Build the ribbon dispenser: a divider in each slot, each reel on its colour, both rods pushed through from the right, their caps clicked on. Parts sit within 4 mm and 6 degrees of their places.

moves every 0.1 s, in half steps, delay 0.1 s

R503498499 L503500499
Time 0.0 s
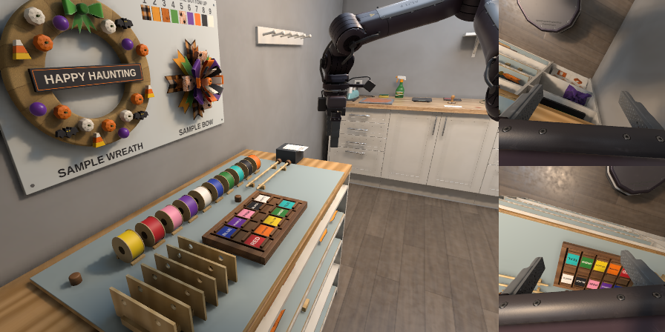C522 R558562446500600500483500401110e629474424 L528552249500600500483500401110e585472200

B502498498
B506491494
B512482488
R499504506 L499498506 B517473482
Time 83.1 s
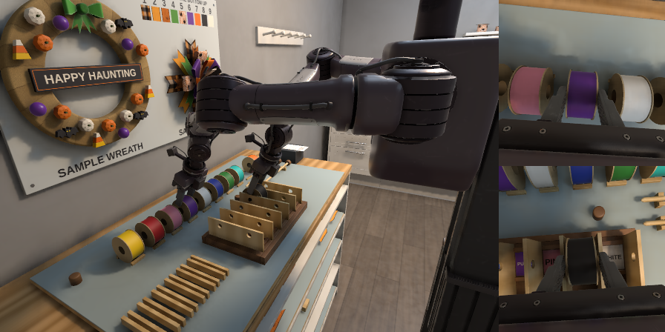C522 R500608463464591521550500587048e563511502 L441614456464591521550500586041e489522375

L503498499500500500490
L503498499500500500490
hold
hold
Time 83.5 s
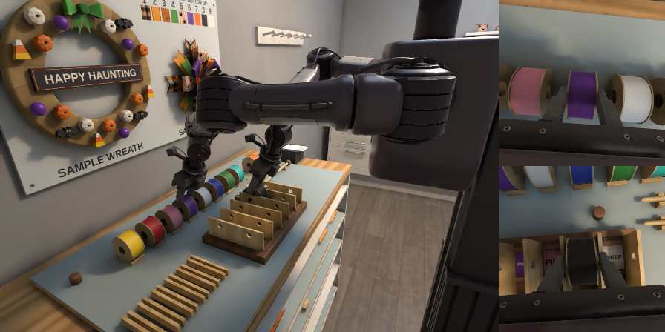C522 R500608463464591521550500587048e563511502 L441614456464591521550500586040e489522375

hold
R503498499
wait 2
R503482499 L503484497
R501464503 L506466496
R489452519e513472506 L509440495
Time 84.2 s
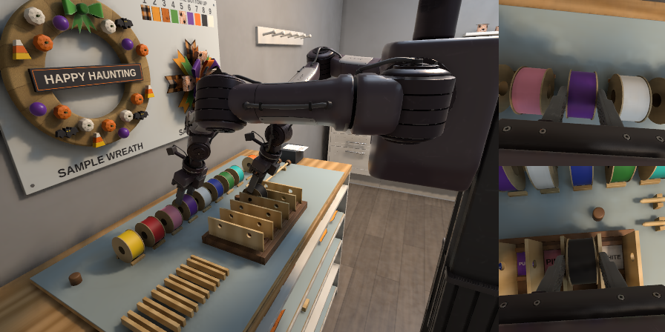C522 R500606463464591521550500587048e563510502 L441612456464591521550500586040e488522375

R474452538500500500512 L515420491
R456468561 L531414486
R445490576 L547422480
R439504584 L565444473
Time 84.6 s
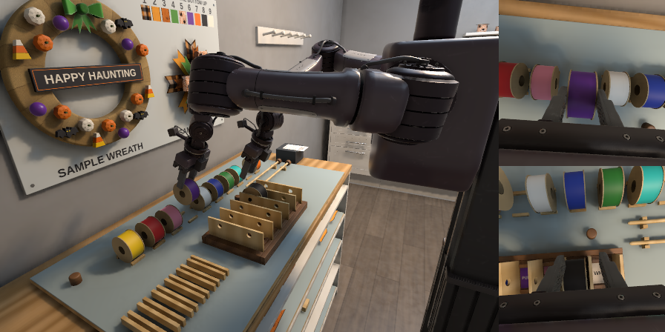C522 R493598473464591521550500587048e567505505 L446596453463591521550500586040e487514370

R439504584 L581466467e498474471
R442502583 L589484464
R443504582 L594494462
R448514575e479516484 L594500462
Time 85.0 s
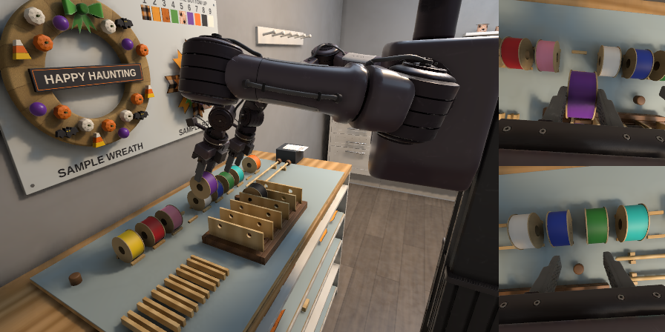C522 R479599492464591521550500587060e568507506 L463589446463591521550500586040e487507361

R453520564 L592502463
R467520544501502503500 L583504468e504478500
R484516526 L570506473e506472505
R495506511 L548512482
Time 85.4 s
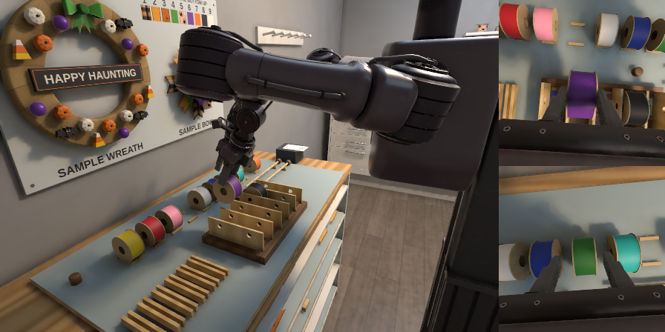C522 R470603505464591521550500586060e564511503 L481590439463591521550500586040e487505357

L524518491
L508514497
hold
hold
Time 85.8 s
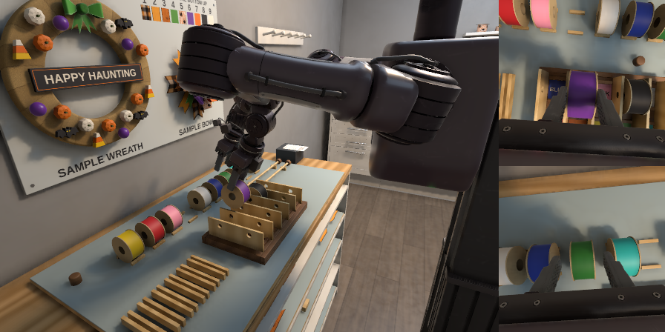C522 R469604506463591521550500586060e563512503 L486593437464591521550500587040e487504358

hold
hold
hold
R503508499 L503512499
R503520499 L503532499
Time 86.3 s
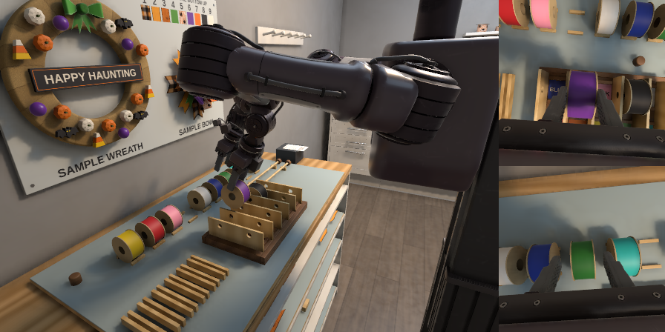C522 R469604506463591521550500586060e563512503 L486593437464591521550500586040e487505358

R504534500 L503554497
R503540499 L501566498
R503532499 L503554499
R503518499500500500460 L503532499501500503510
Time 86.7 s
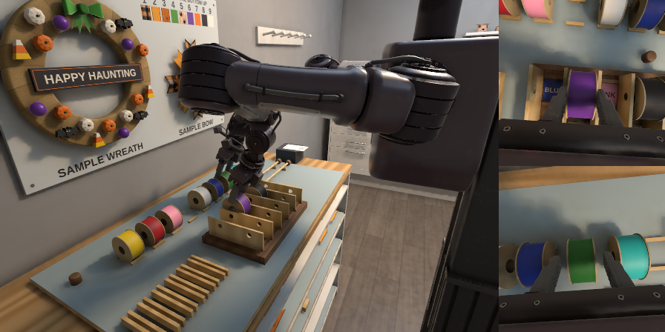C522 R470611506464591521550500586060e562516502 L486603437464591521550500586040e486511360

R505508498500500500460 L503514497499500502508
R505502498500500500460 L503504497500500500500
R503498499
R501498498500500500460
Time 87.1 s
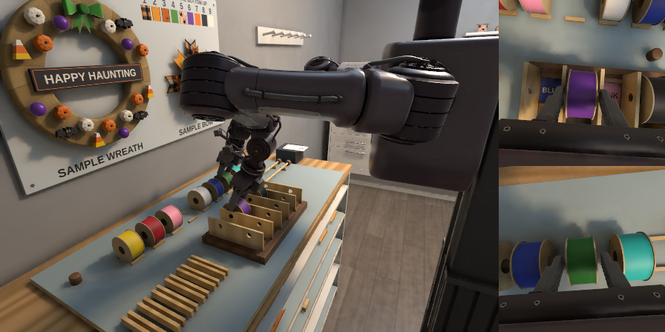C522 R470614506464591521550500586046e562518502 L486608437463591521550500587050e486513361

R501498498500500500460
R503498499500500500490
R503498499500500500490
R503498499500500500490
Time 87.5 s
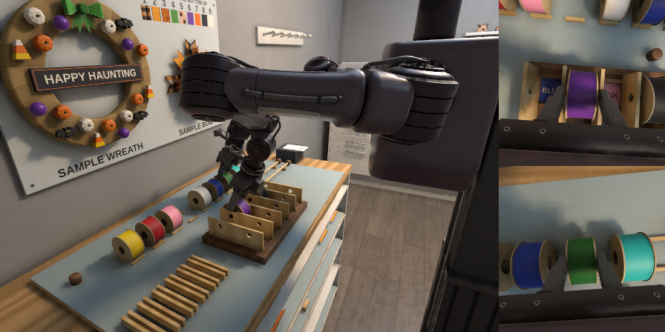C522 R470614506464591521550500586040e562518502 L486608437463591521550500587048e486513361

hold
hold
R505482498 L503482499
R506460496 L498464499
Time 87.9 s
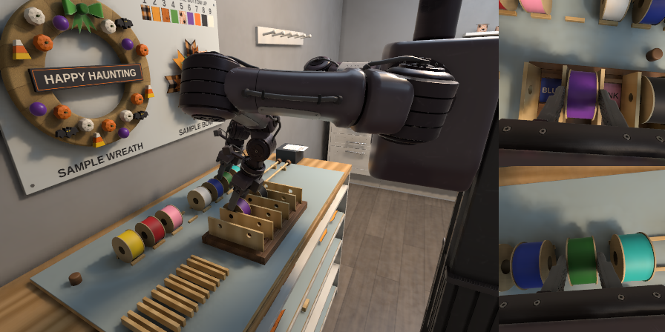C522 R470614506464591521550500586040e562518502 L486608437463591521550500587048e486513361

R508430497 L476450500e503470488
R512408492 L450450499500500500512
R521398483 L422470502
R531406470 L402492503
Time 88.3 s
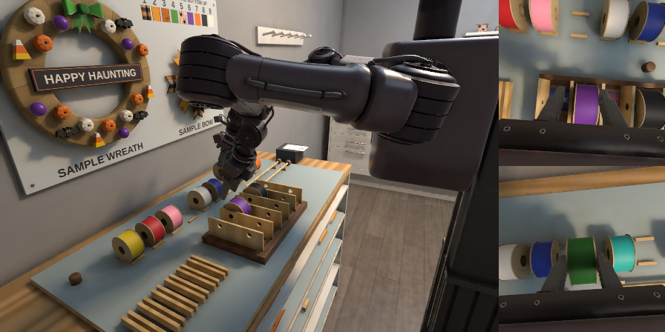C522 R472597504463591521550500586040e565510504 L478598438463591521550500586048e486508357

R546430453e524456509 L394502502
R562456436e524464509 L394504502
R574478426 L395502503
R576492420 L398502502
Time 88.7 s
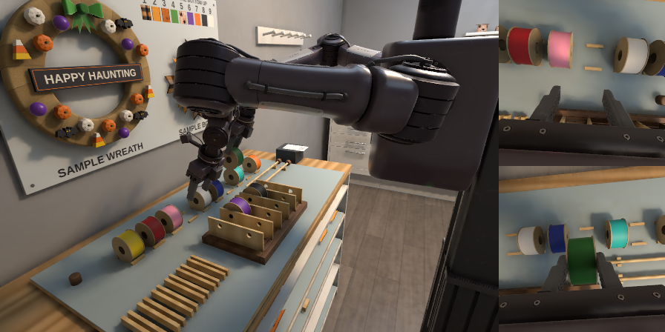C522 R480585495463591521550500586040e572500507 L457599438464591521550500586060e486509355

R576500420 L404512502
R576502420 L418522502
R575502422e495490491 L444520503
R574500420e488482483 L469516501
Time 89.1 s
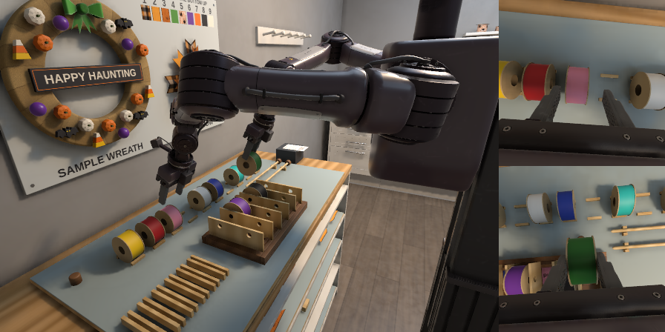C522 R498584476463591521550500586040e575498509 L434603439464591521550500586060e486513359

R577498419e482468472 L489508499
R576498420e481452460
R571502427e478456452
R560504435e476462452
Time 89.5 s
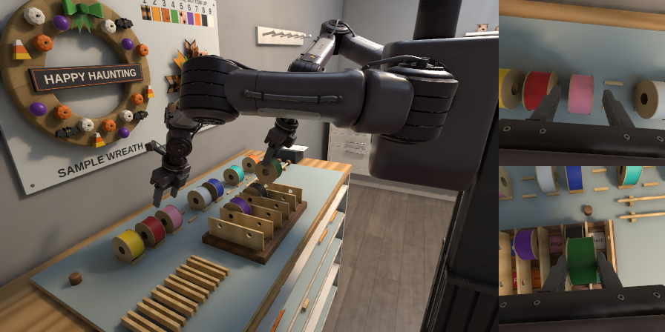C522 R514584459463591521550500586040e572490503 L431604440464591521550500586060e486514361

R539512458e481472460
R519520482e485492475 L502498501
R507516494
hold
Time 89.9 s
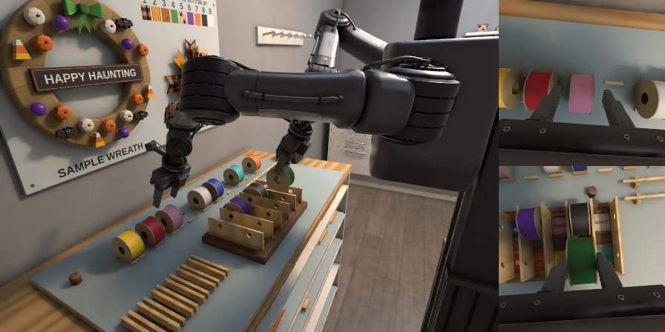C522 R521587451464591521550500586040e568484494 L431604439463591521550500586060e486515361

hold
hold
hold
hold
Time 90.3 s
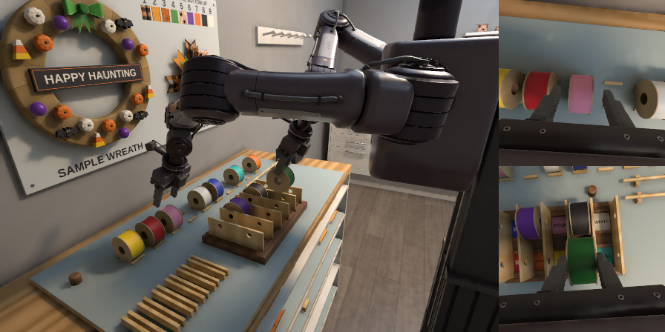C522 R521587451464591521550500586040e567484494 L431604440463591521550500586060e486514361

R503510499
R503524499 L503500499
R503548497502498501500 L503508499
R503566497 L503518499
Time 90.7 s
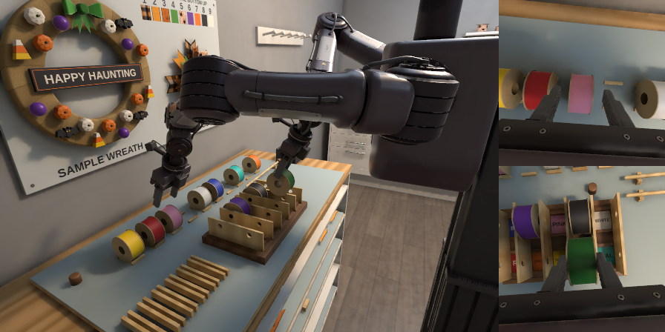C522 R521591451464591521550500586040e566486493 L431604439463591521550500586060e486514361

R504570500 L504532500
R503560499 L504540500
R504542500e485526495 L504532500
R504524500499500502510e493514497 L503516499500500500460e500508513
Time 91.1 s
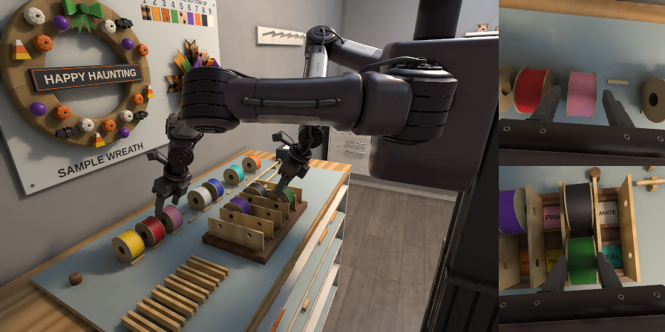C522 R521606450464591522550499587040e559495491 L432612439464591521550500586060e486518362

R503510499499500502508 L503508497500500500460e502502510
L503502499500500500460
R503500499
hold
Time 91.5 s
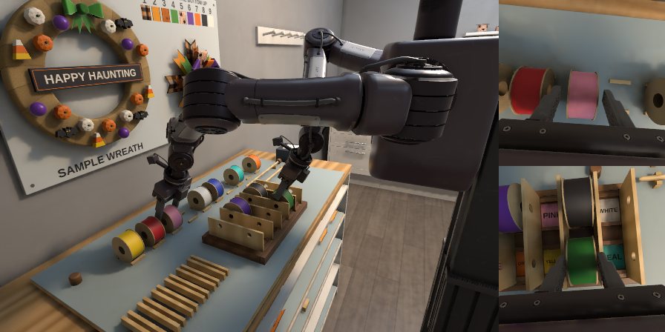C522 R521608450463590521550500587044e558497491 L431614439464591521550500586060e486519363

L504498500500500500460
L504498500500500500490
L504498500500500500490
L503498499500500500490
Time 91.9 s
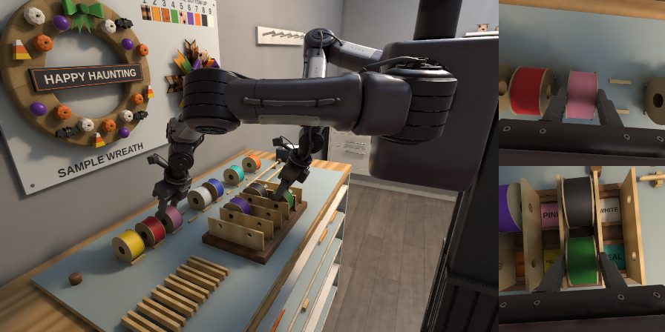C522 R521608450463590521550500587048e558497491 L432614439464591521550500586040e486519363

hold
hold
hold
R502484501 L504480500
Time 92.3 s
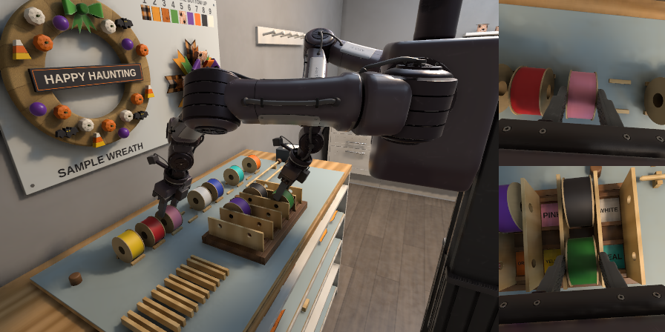C522 R521608450463590521550500587048e558497491 L432614439464591521550500586040e486519363

R501466503 L505460498
R494452517 L509430495
R483448536500500500512 L513408495
R468466560 L527398499
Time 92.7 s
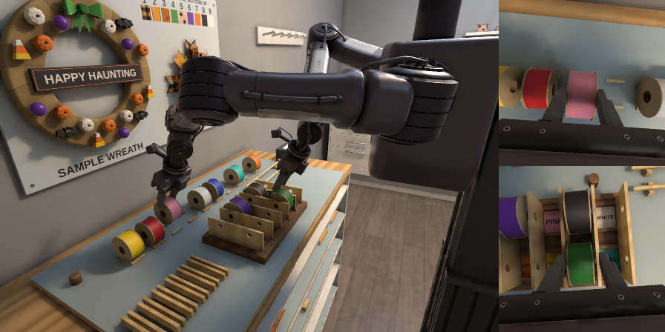C522 R519600453463590521550500587048e561493493 L432603439464591521550500586040e486515360

R456490581 L542404504
R450502589e540506542 L566430510
R448502589e532506532 L587456516
R450500585e527510528 L602478518
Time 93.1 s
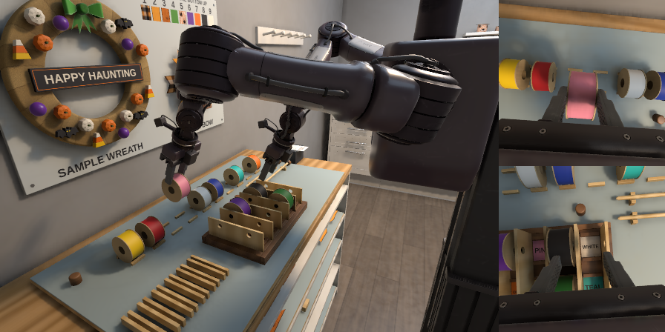C522 R511598468463591521550500587060e571492502 L441587439464591521550500586040e487505356

R453500584e524532535 L605492520e505486518
R453500584e520540533 L609498521500500500500e505488528
R452502586e514542526 L606498522
R449502587e506534516 L606500522
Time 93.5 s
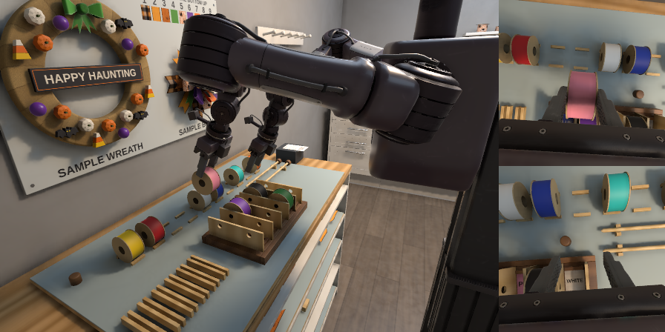C522 R498598489463591521550500587060e577496509 L466584444463591521550500587040e488501358

R450500585e497528507 L605500521
R451498583e493536506 L598500516e517474554
R452502581e486536502 L588504514e519472550
R457512575 L558512509
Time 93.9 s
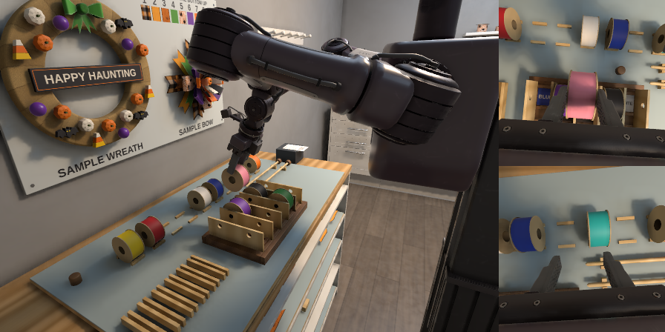C522 R487599509464591521550500587060e578503513 L488584449463591521550500587040e490498367

R463520562 L527518504
R472520542 L505514498
R482514520
R495506506
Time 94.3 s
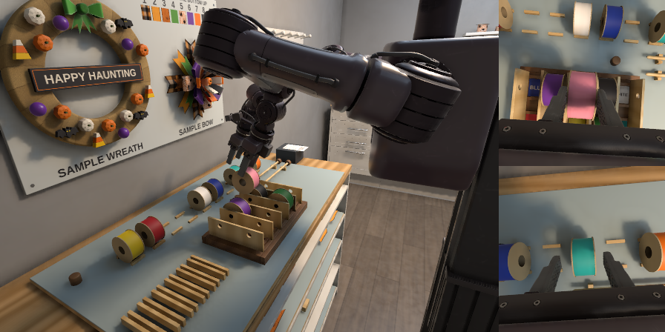C522 R479603521463591521549500587060e574509511 L493587450464591521550500587040e492498373

hold
hold
L503498499
hold
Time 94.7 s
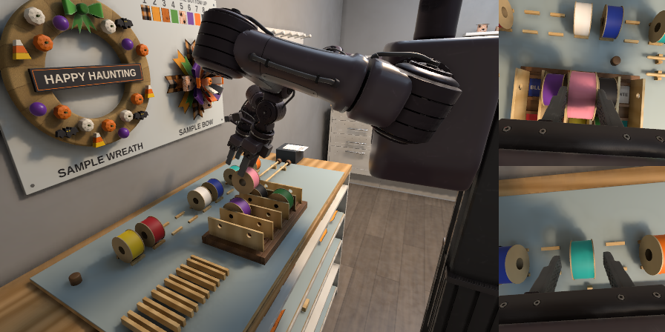C522 R479604522463590521549500587060e574510511 L494587450463591521550500586040e492498373

hold
R500498496
L500500496
hold
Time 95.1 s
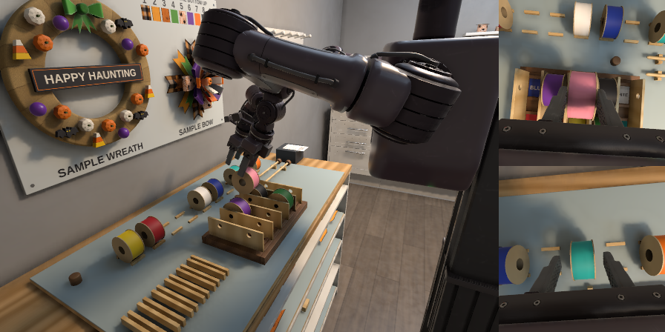C522 R479604522463590521550500587060e573510511 L493587450464591521550500586040e492498373

R502498496
hold
hold
L501508498
R502500496 L501524498
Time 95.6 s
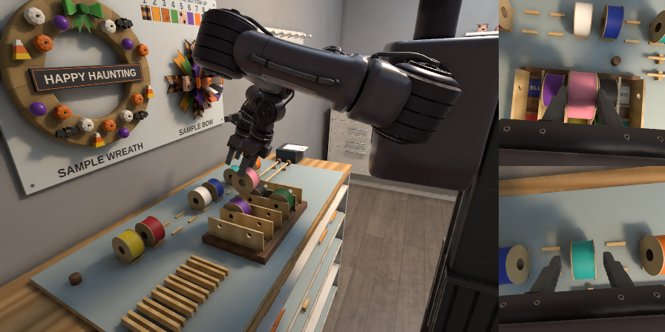C522 R479604522463590521550500587060e573510511 L493588450464591521550500586040e492498373

R501508498500502500500 L501548498
R503518499 L501566498
R503532499 L501570498
R503540497499500497500 L501562498
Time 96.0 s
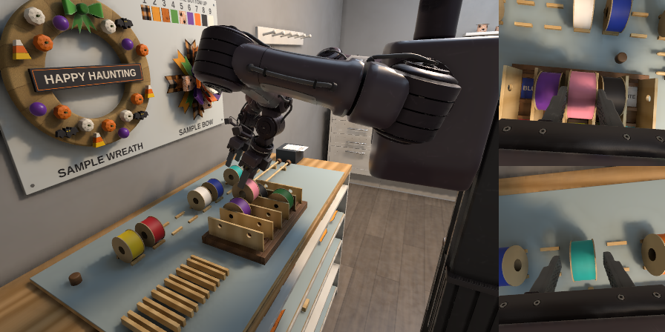C522 R479606522463590521550500586060e573511511 L493597450464591521550500587040e491503375

R503532497e489534495 L503542497
R503518499500500500460e495530498 L503522497502500501510e500508504
R503508499502500501460 L502510496502500501508
R502500496502500501460
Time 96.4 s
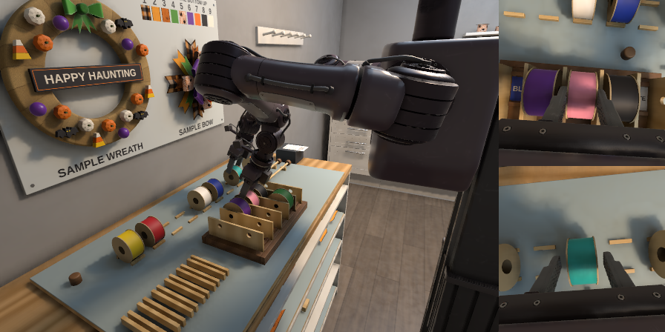C522 R479614522464591521550500586060e572517511 L493608450463591521550500586040e490509377

hold
L501500498
R501498498500500500460
R503498499500500500490
